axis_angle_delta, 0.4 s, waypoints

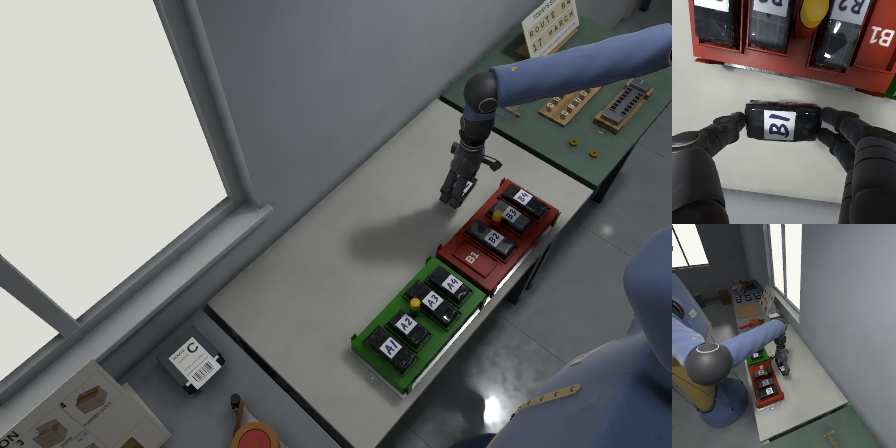R 680 -378 127, 1 0 -100, -23 97 -1, 95, tips 0 -61 177, 15 56 178, -15 57 178. Base. Camera 153 425 1402, 44 -31 -84, -64 -76 -6

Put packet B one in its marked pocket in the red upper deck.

position: -6.9 4.6 0.7; rotation: -0.01 0.02 1.00 36.2; gripper: 8.1; thumb: 0.0 1.1 0.0; index: 0.0 -0.9 0.0; middle: 0.0 -0.9 0.0
base: 0.0 0.0 0.0
